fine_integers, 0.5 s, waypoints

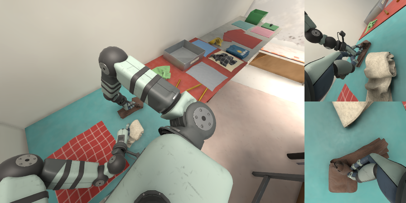R 443 -274 834, -9 -82 -57, 5 57 -82, 3, tips 13 29 105, 19 44 106, 3 45 106, -11 40 103. L 311 -87 878, 26 -25 -93, -64 67 -36, 0, tips 27 -66 79, 24 -92 102, 5 -34 53, -8 -32 49. Base. Head -52 58. Camera 97 -55 1491, 32 -42 -85, -79 -62 0
44289,-27426,83407,-1368,-27348,14345,263,1324,2931,10504,1863,4439,10589,309,4467,10568,-1099,4041,10255,31074,-8737,87806,-11010,27313,-4983,0,2707,-6582,7913,2415,-9215,10168,468,-3410,5335,-812,-3173,4913,0,0,0,-9066,10120

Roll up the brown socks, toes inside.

44623,-25718,84703,-1907,-27689,13548,2341,1254,2108,10412,1765,5701,10546,311,5739,10472,-1087,5714,10235,31071,-8752,87807,-11008,27308,-4974,0,2699,-6571,7919,2399,-9149,10158,467,-3412,5326,-815,-3175,4904,-4,5,2,-9060,10120
